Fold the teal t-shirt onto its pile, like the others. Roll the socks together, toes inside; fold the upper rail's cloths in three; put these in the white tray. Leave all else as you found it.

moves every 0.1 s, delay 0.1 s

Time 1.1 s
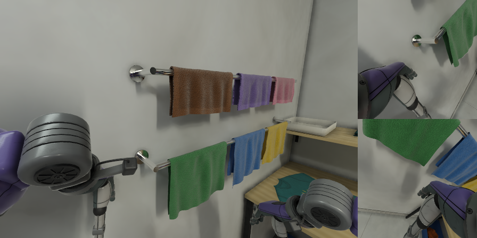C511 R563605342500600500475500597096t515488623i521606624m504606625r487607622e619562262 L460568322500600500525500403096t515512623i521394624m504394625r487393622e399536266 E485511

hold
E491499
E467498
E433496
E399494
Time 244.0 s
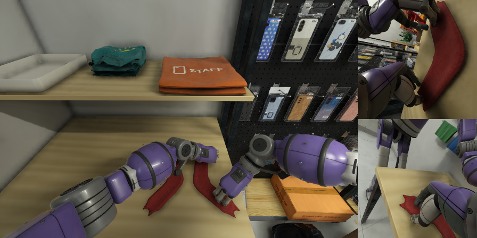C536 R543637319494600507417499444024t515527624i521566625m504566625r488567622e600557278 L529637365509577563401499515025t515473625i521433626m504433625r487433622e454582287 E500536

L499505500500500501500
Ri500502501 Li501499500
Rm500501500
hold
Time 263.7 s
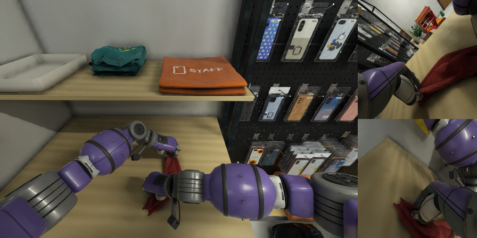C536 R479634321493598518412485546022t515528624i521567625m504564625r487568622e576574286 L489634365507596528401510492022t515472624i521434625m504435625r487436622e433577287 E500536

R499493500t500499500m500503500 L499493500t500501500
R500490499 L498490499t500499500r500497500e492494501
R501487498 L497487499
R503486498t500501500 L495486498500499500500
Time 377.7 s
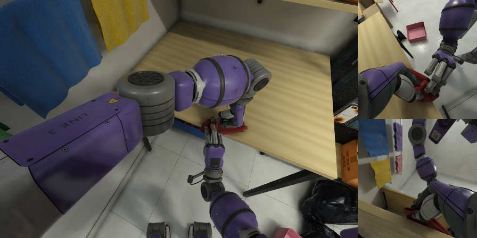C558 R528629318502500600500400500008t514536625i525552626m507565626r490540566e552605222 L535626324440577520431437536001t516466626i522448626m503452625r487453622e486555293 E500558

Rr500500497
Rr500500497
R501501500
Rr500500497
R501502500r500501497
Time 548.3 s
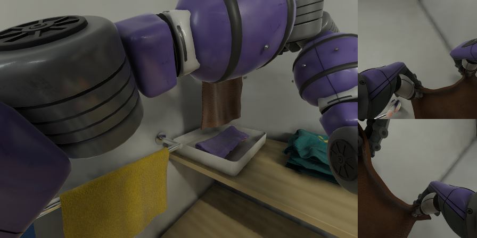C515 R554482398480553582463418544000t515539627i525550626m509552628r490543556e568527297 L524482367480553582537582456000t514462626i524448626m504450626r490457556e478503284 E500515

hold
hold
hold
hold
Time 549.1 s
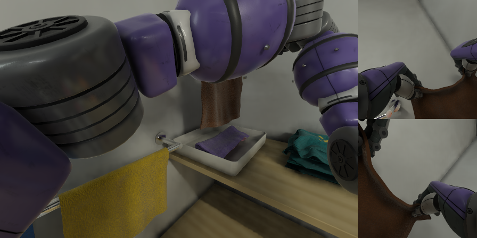C515 R554482398480553582463418544000t515539627i525550626m509552628r490543556e568527297 L524482367480553582537582456000t514462626i524448626m504450626r490457556e478503284 E500515

hold
hold
hold
hold
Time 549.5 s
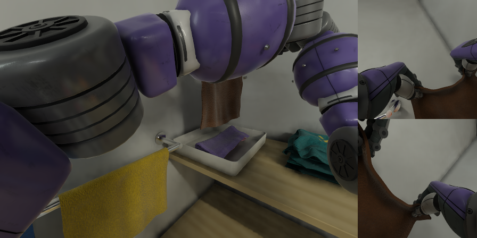C515 R554482398480553582463418544000t515539627i525550626m509552628r490543556e568527297 L524482367480553582537582456000t514462626i524448626m504450626r490457556e478503284 E500515

hold
hold
hold
hold
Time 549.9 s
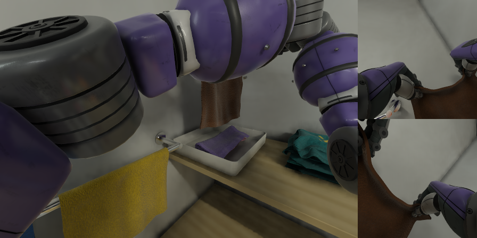C515 R554482398480553582463418544000t515539627i525550626m509552628r490543556e568527297 L524482367480553582537582456000t514462626i524448626m504450626r490457556e478503284 E500515

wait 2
R500501500 L500501500
R499502501 L499502500
R499503502 L499503501
R497505502 L498505502
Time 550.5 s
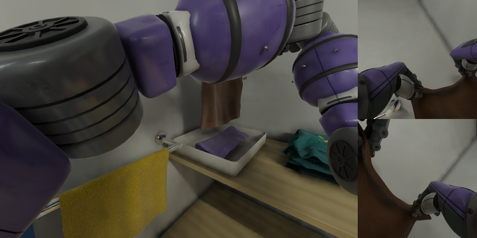C515 R554483398480553582463418544000t515539627i525550626m509552628r490543556e568528297 L523483367480553582537582456000t514462626i524448626m504450626r490457556e478503285 E500515

R497507502 L498507502
R496509503 L497509502
R496510504500499500500 L496510502
R495511504 L496511503
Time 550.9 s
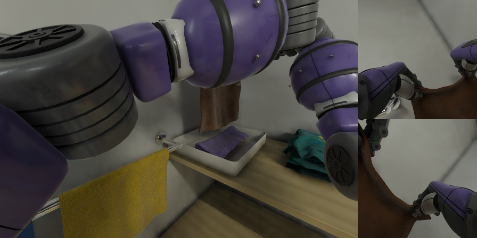C515 R553485399480553582463418544000t515539627i525550626m509552628r490543556e568530297 L523485367480553582537582457000t514462626i524448626m504450626r490457556e476504286 E500515

R496510504 L496510503
R496509504 L496509502
R497508503 L497508502
R497505502 L498506501
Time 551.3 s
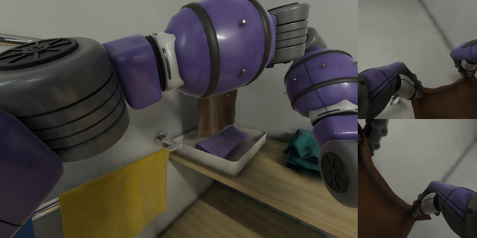C515 R551490401479553582463418544000t515539627i525550626m509552628r490543556e567534298 L521490368480553582537582457000t514462626i524448626m504450626r490457556e473506288 E500515

R498504501 L499504501
R499503501 L499502500500499500500
hold
L500500500
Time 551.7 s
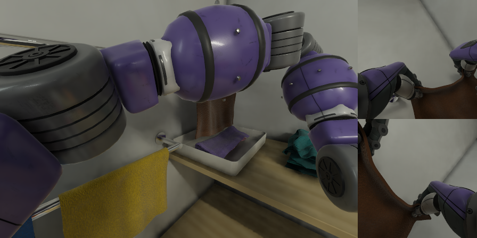C515 R550491402479553582463418544000t515539627i525550626m509552628r490543556e567535298 L520491369479553582537582457000t514462626i524448626m504450626r490457556e472507289 E500515

hold
hold
hold
hold
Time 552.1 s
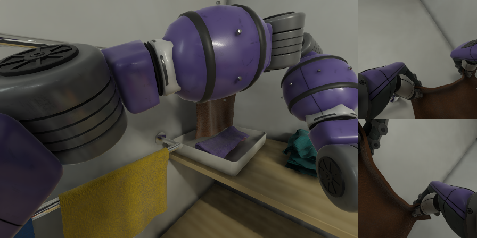C515 R550491402479553582463418544000t515539627i525550626m509552628r490543556e567534298 L520491369479553582538582457000t514462626i524448626m504450626r490457556e473507289 E500515

hold
hold
hold
hold
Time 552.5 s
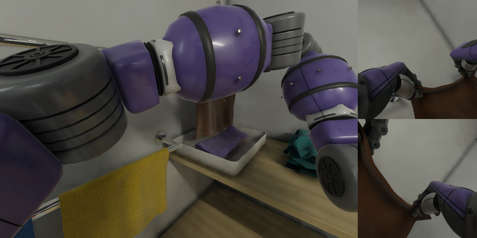C515 R550491402479553582463418544000t515539627i525550626m509552628r490543556e567534298 L520491369479553582538582457000t514462626i524448626m504450626r490457556e473507289 E500515

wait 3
R500500500499500499500 L501500499499500499500
L502500498498500499500
R501499499498500498500 L504500497497500498500
R501500499496500497500 L505500496496500497500
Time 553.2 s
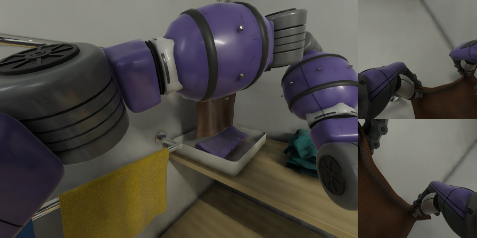C515 R550492402480554581462419545000t515539627i525550626m509552628r490543556e567534298 L521492368479555581538581455000t514462626i524448626m504450626r490457556e473507288 E500515

R501501499495500495500 L505501496495500496500e506496495
R501503499494500495500 L505503495494500495500e505494494
R503504497494500495500 L506504495495500495500e506494494
R505504496495500496500 L506504495496500496500e505496495
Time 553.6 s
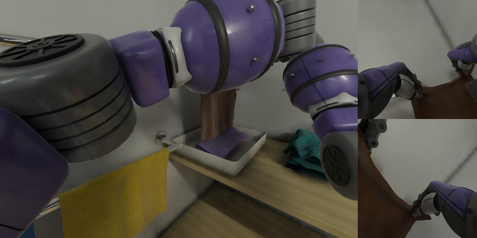C515 R551493401483562577457425551000t515539627i525550626m509552628r490543556e567529298 L523493366483562577543575450000t514462626i524448626m504450626r490457556e476505287 E500515

R507505495496500497500 L506505495496500497500
R507504494497500498500 L506504494497500498500
R507505494498500498500 L507504494498500498500
R506506494498500498500 L507506494498500498500e503498497
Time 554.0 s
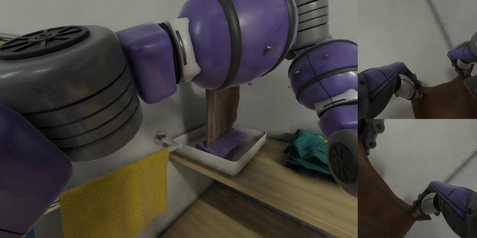C515 R554494399486566574454430554000t515539627i525550626m509552628r490543556e568528297 L526495364486566574546570446000t514462626i524448626m504450626r490457556e478504285 E500515

R506506494498500498500 L506507495497500498500e503496496
R507506494497500497500 L505506495497500498500e503497497
R508509494495499496500 L506508495496500496500e504500498
R508508493494499496500 L507509494494500495500
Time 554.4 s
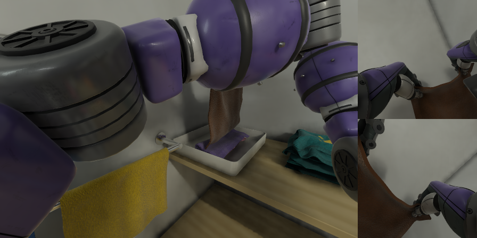C515 R556498396489569571451434557000t515539627i525550626m509552628r490543556e571531297 L528498362488569571549567443000t514462626i524448626m504450626r490457556e479503284 E500515

R508509493494500496500 L507509494494500495500
R508509493495500495500 L506509494495500496500
R508510493495500495500 L506509495495500496500e502498496
R507510494495500496500 L506509495495500496500e504497496
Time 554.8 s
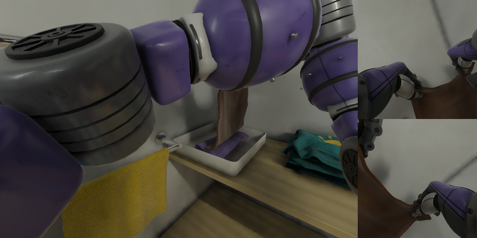C515 R560502393493575566447442561000t515538627i525550626m509552628r490543556e573530296 L531502359493575566553559438000t514462626i524448626m504450626r490457556e481504284 E500515

R508510493495500496500 L507509494495500496500e503498496
R508509493495500496500 L507510494495500496500e503498497
R508510493495500496500 L507510494495500496500e503498497
R508510493495500496500 L506509494495500496500e503499498
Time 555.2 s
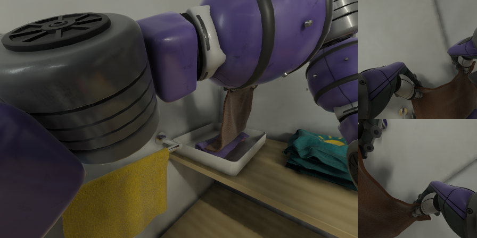C515 R564507390498580559443450566000t515538627i525550626m509551628r490543556e576531295 L535507356498580559556550434000t514462626i524448626m504450626r490457556e483503282 E500515

R508510493495500496500 L506510495495500496500e503502499
R508509493495500496500 L506509495495500496500e503502499
R506508495496500497500 L505508495496500497500e502501499
R504505496497500498500 L504505496498500498500e501499499
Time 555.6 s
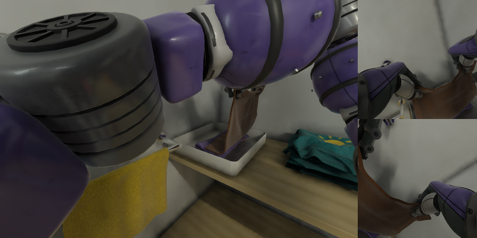C515 R567510387503584554441457569000t515538627i525550626m509551628r490543556e577531294 L537510354503584554559543431000t514462626i524449626m504450626r490457556e484503282 E500515

L502503498499500499500e500499499
hold
hold
L500500500
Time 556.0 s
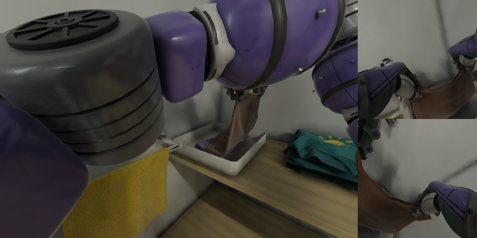C515 R568511386503585553441459569000t515538627i525550626m509551628r490543556e578531294 L538511353504585553559541431000t514462626i524449626m504450626r490457556e484503281 E500515

hold
hold
hold
hold
hold
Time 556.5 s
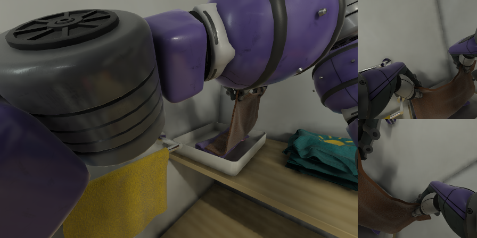C515 R568511386503585553441459569000t515538627i525550626m509551628r490543556e578531294 L538511353504585553559541431000t514462626i524449626m504450626r490457556e484503281 E500515

hold
R499497501502500501500 L498497502501500501500
R496493503504500502500 L496493504503500502500
R493489506505500504500 L493489506505500504500
R491487508507500506500 L491486507507500506500
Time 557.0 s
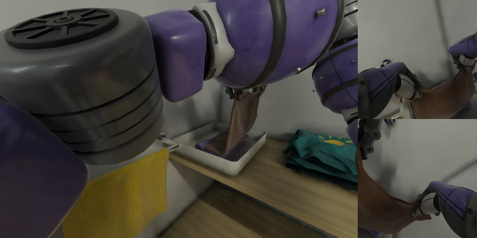C515 R567510387502583555441457568000t515538627i525550626m509551628r490543556e577532294 L537510354502584555559543431000t514462626i524449626m504450626r490457556e484503281 E500515

R490485508508500507500 L490485508508500506500
R491486508508500507500 L490485508508500507500
R491485508508500507500 L491485508508500507500
R490487509508500507500 L491486508509500507500
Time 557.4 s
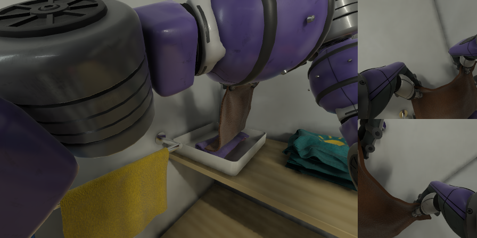C515 R563504390495577563446444563000t515539627i525550626m509552628r490543556e575532295 L533504357495577563554555437000t514462626i524448626m504450626r490457556e482501281 E500515

R490487509507500506500 L491487508508500506500
R491489508506500505500 L491488508506500505500
R491489507506500504500 L492489507505500504500
R491490507505500504500 L492490507505500504500e494502504
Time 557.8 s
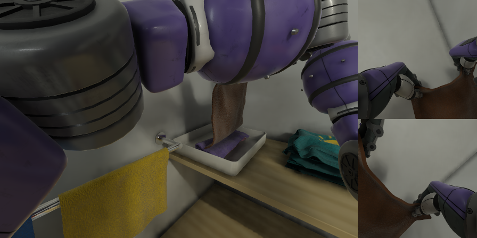C515 R559498394488570571451434557000t515539627i525550626m509552628r490543556e573532296 L529498361489569571549566443000t514461626i524448626m504450626r490457556e480500281 E500515

R491490508505500504500 L491491507505500504500
R491491509506500505500 L490492508505500505500
R491493508505500504500 L491493508505500504500
R492495507504500503500 L493494507504500503500
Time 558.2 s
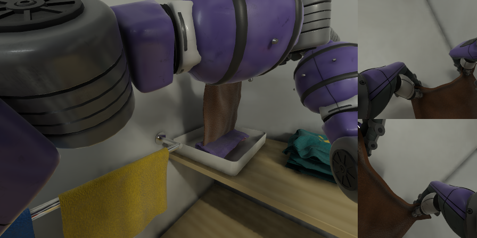C515 R554493398483562576456426551000t515539627i525550626m509552628r490543556e569531297 L525493365484563576544574449000t514461626i524448626m504450626r490457556e477500283 E500515

R493495506503501502500 L493496506503500502500e494504505
R492497507503500502500 L493497506503500502500e494506507
R491498507503500502500 L492498507502500502500
R492498507503500502500 L492498507502500502500
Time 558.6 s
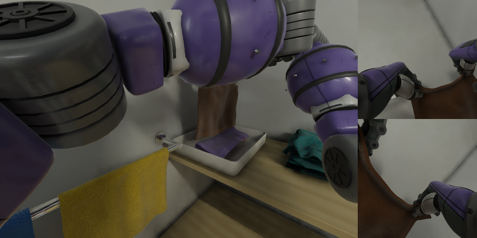C515 R551492401482559579458423548000t515539627i525550626m509552628r490543556e567530298 L522492367482559579541577452000t515461626i524448626m504450626r490457556e475501285 E500515

R493500506502500502500 L493500506502500502500
R494499505 L495500505
R496500504501500501500 L496500504501500501500
R497500503 L496500503
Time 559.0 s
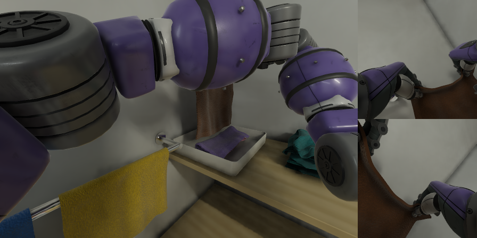C515 R548491403480556580460421546000t515539627i525550626m509552628r490543556e565529298 L519491370481556580539579454000t515461626i524448626m504450626r490457556e472502286 E500515

hold
L499500501
hold
hold
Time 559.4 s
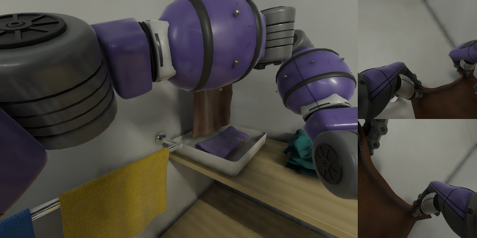C515 R547491404480556581461420546000t515539627i525550626m509552628r490543556e564529298 L518491371480556581539580454000t515461626i524448626m504450626r490457556e472502286 E500515

hold
hold
hold
hold
